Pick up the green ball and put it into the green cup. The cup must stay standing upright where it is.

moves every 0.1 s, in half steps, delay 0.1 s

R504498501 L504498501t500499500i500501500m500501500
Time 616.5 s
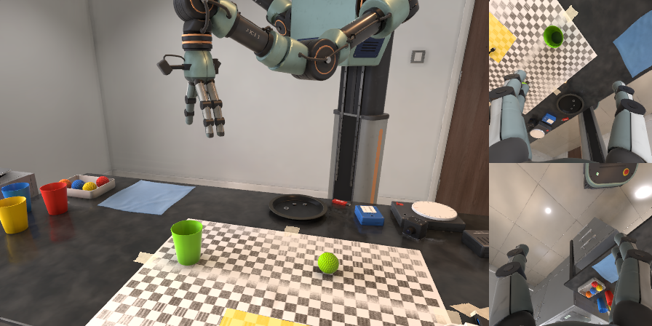C518 R459531578500600500549500413126t500425646i512574647m488574647e490414623 L478531417500600500451500587126t500575645i512426647m488426647e544498454

L515506496500500502500t500491500i500509500m500509500
L532518488498500504500t500488500i500512500m500512500
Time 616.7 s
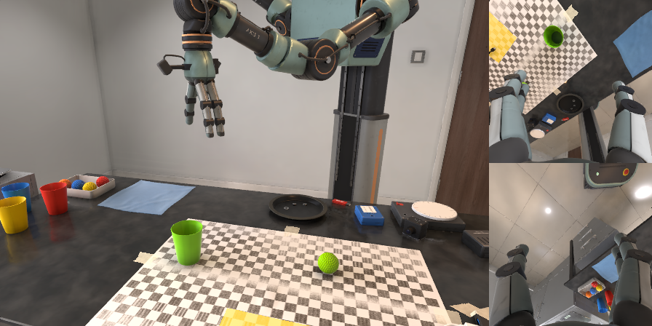C518 R459531578500600500549500413126t500425646i512574647m488574647e490414623 L479531417500600500451500587126t500572646i512429647m488429647e545499454

L553532477497500506500t500489500i500511500m500511500
L573542467497500508500t500492500i500511500m500511500
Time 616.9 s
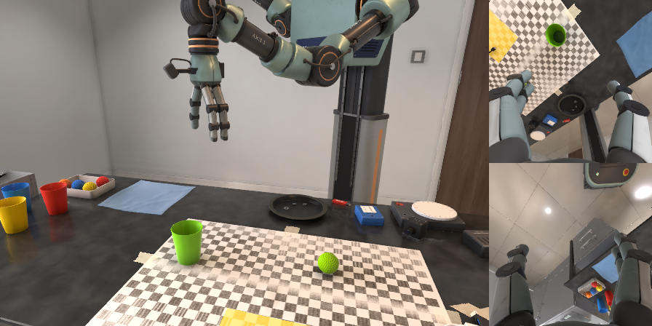C518 R459531578500600500549500413126t500425646i512574647m488574647e490414623 L482534416498600499451500587112t500565646i512436647m488436647e547502454

L583544466497500510500t500493500i500511500m500511500
L589544465495500507500t500494500i500511500m500511500
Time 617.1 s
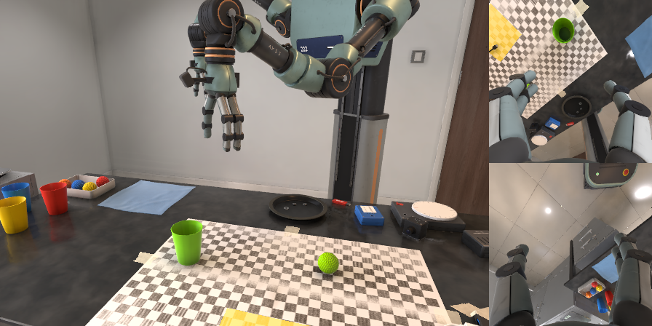C518 R459531578500600500549500413126t500425646i512574647m488574647e490414623 L490539412495600497451500587101t500561646i512442647m488442647e554509452

L587542467495500507500t500494500i500511500m500511500
L585544467497500506500t500494500i500511500m500511500
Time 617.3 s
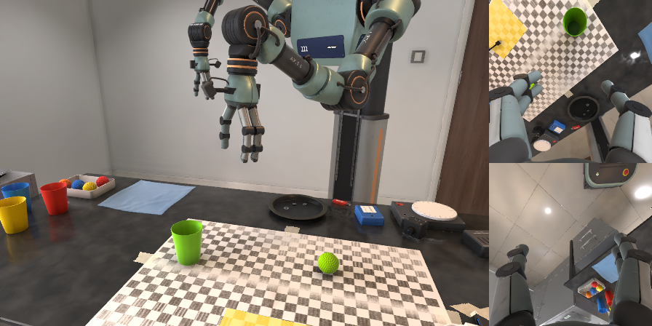C518 R459531578500600500549500413126t500425646i512574647m488574647e490414623 L502545407491599495451500587088t500556646i512451647m488451647e569519449

L587544467497500506500t500493500i500510500m500510500
L585544465497500506500t500492500i500504500m500504500
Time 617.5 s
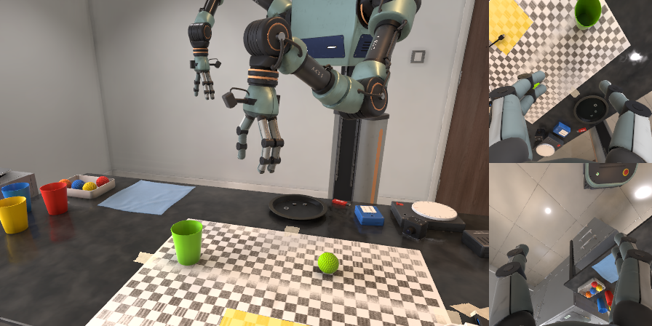C518 R459531578500600500549500413126t500425646i512574647m488574647e490414623 L509548405490599494451500587080t500553646i512456647m488456647e574521447

L583546464498500504500t500491500i500504500m500504500
L583548464499500504500t500491500i500502500m500502500
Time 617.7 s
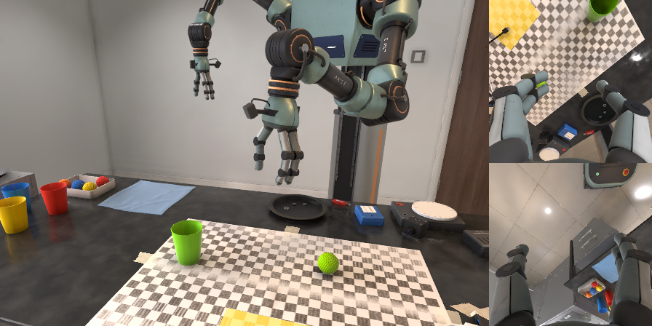C518 R459531578500600500549500413126t500425646i512574647m488574647e490414623 L520555400488599493451500587071t500547646i512459647m488459647e592524442

L583550466499500504500t500497499i500506499m500506499
L579550468499500504500i500501500m500501500
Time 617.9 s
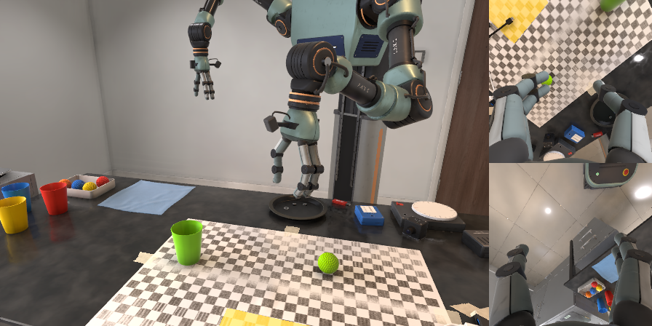C518 R459531578500600500549500413126t500425646i512574647m488574647e490414623 L529560396486599493451500587064t500542646i512461647m488461647e603523439

L577558468t500496500i500503500m500503500
L571564467498500502500t500498500i500498500m500498500
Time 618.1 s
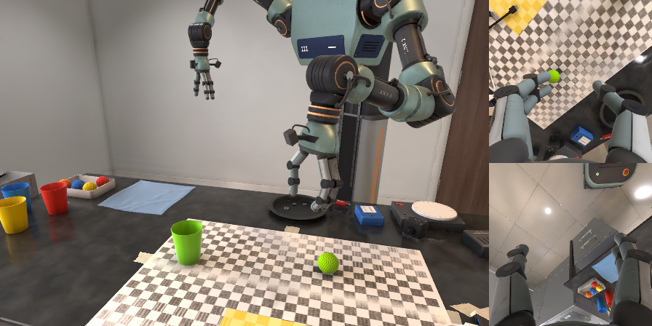C518 R459531578500600500549500413126t500425646i512574647m488574647e490414623 L535565394485599492451500587064t500543645i512462647m488462647e609522438

L554558471t500498500
L539550479
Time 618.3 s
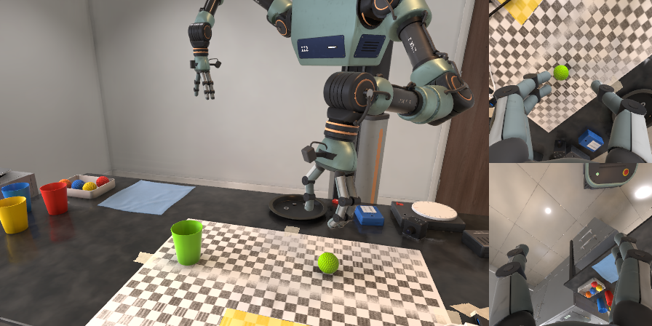C518 R459531578500600500549500413126t500425646i512574647m488574647e490414623 L542572390485599492451500587062t500541646i512462647m488462647e617520436

L522530489
L508510497
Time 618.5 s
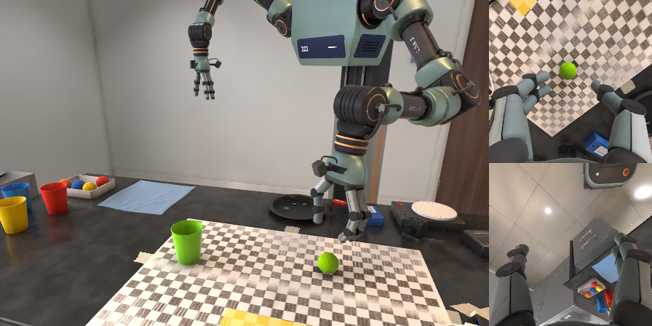C518 R459531578500600500549500413126t500425646i512574647m488574647e490414622 L545577388485599492451500587063t500540645i512461646m488461646e621520436

L502500500
hold
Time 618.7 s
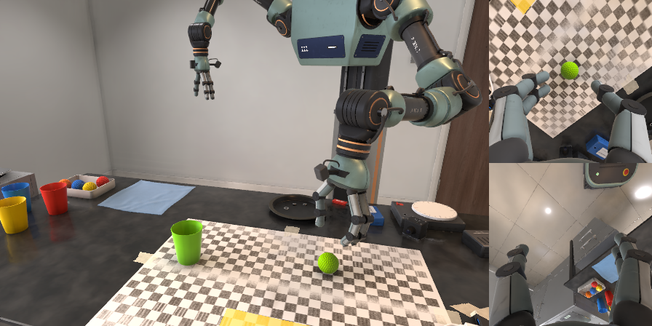C518 R459531578500600500549500413126t500425646i512574647m488574647e490414622 L546578388485598491451500587063t500540645i512460646m488460646e621520436

R502498502
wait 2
L502496502
hold
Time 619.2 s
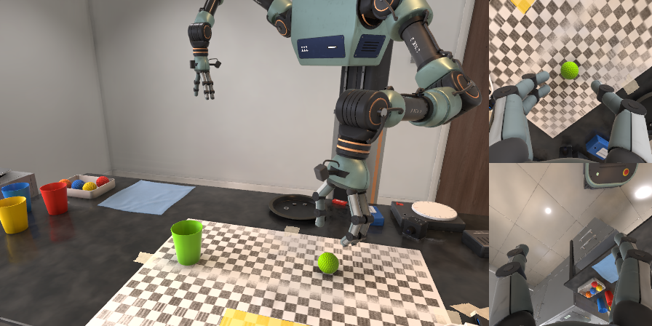C518 R459531578500600500549500413126t500425646i512574647m488574647e490414622 L546578388485598491451500587063t500540645i512460646m488460646e621520436

hold
L502502502t500499500i500501500m500501500
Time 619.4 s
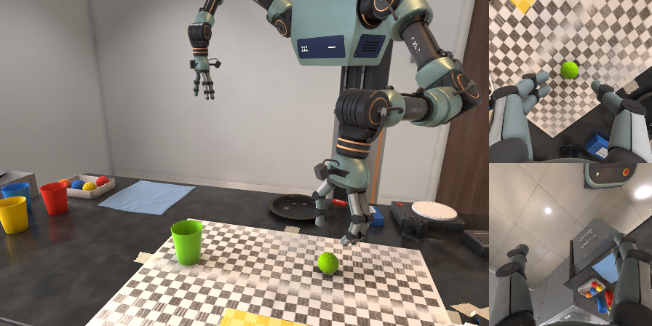C518 R459531578500600500549500413126t500425646i512574647m488574647e490414622 L546577388485598491451500587063t500540645i512460646m488460646e621520436

L498522500t500498500i500502500m500502500
L495546495t500494500i500505500m500505500
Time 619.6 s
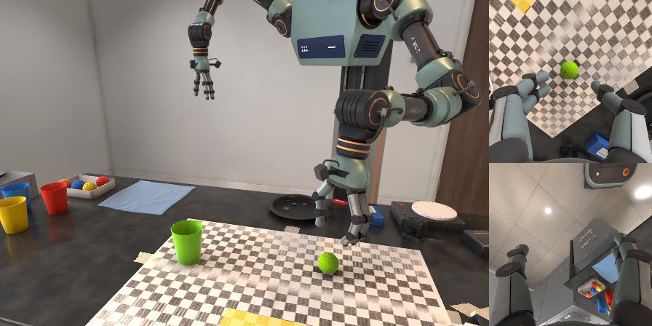C518 R459530578500600500549500413126t500425646i512574647m488574647e490414622 L546579388485599492451500587062t500540645i512461646m488461646e620520437

L493560495t500498500i500501500m500501500
L491564495t500495500i500504500m500504500
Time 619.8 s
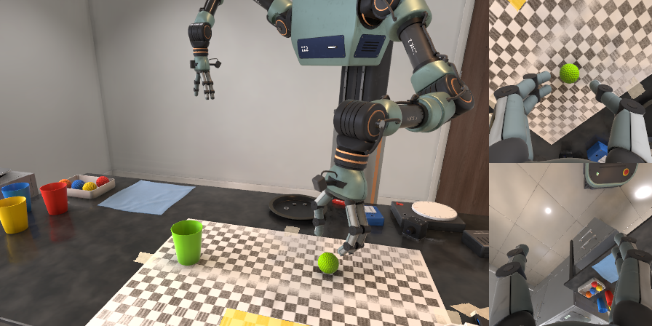C518 R459531578500600500549500413126t500425646i512574647m488574647e490414622 L545586387485599492451500587056t500537645i512463647m488463647e617523439

L492550497t500495500i500505500m500505500
L496528499
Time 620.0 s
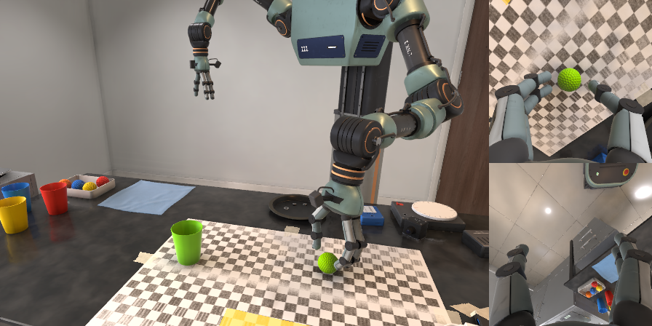C518 R459531578500600500549500413126t500425646i512574647m488574647e490414622 L543592386485599492451500587052t500534645i512465647m488465647e614525441

L502512500t500495500i500505500m500505500
L502502500t500495500i500505500m500505500
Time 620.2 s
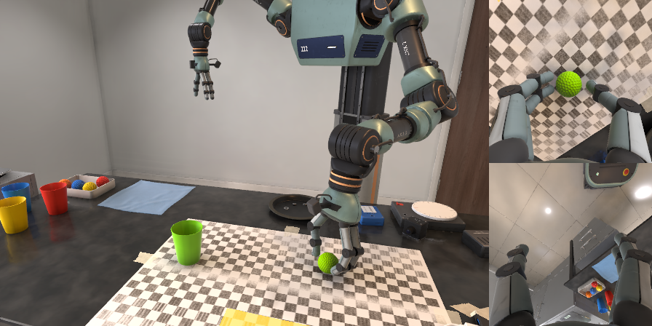C518 R459531578500600500549500413126t500425646i512574647m488574647e490414622 L543594386485599492451500587048t500532645i512467647m488467647e613525442

Lt500495500i500505500m500505500
Lt500495500i500505500m500505500
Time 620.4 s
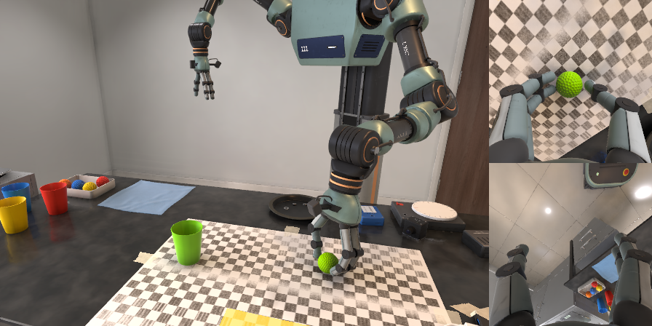C518 R459531578500600500549500413126t500425646i512574647m488574647e490414622 L543594386485599492451500587042t500529646i512470647m488470647e613525442

Lt500495500i500505500m500505500
Lt500495500i500505500m500505500
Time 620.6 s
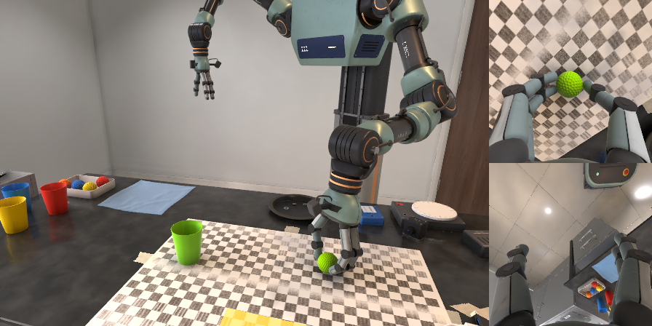C518 R459531578500600500549500413126t500425646i512574647m488574647e490414622 L543594386485599491451500587037t500527646i512473647m488472647e613525442

L500494502t500499500i500501500m500501500
L494474501500500502500t500496499i500502499m500503499
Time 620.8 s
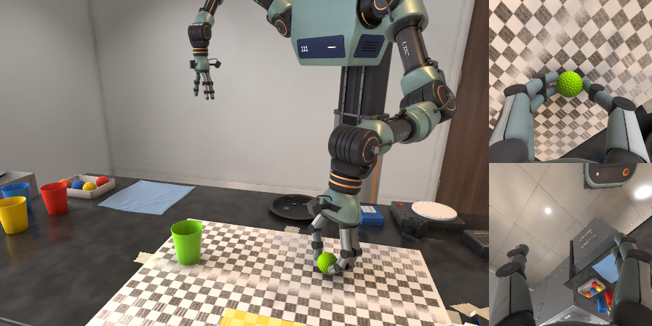C518 R459531578500600500549500413126t500425646i512574647m488574647e490414622 L543594386485599491451500587035t500526646i512474647m488473647e613525442

L483450504498500504500t500492497i500505498m500505498
L461436507496498503500t500490497i500506498m500507498
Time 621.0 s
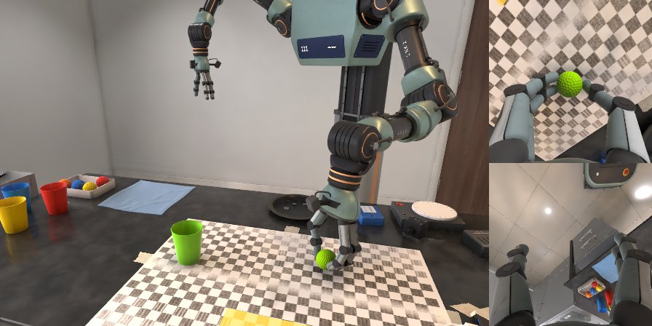C518 R459531578500600500549500413126t500425646i512574647m488574647e490414622 L542590386484598491451500587035t500526646i512474647m488474647e613525441

L438436512496498503500
L417442516496500503500i500506499m500507499
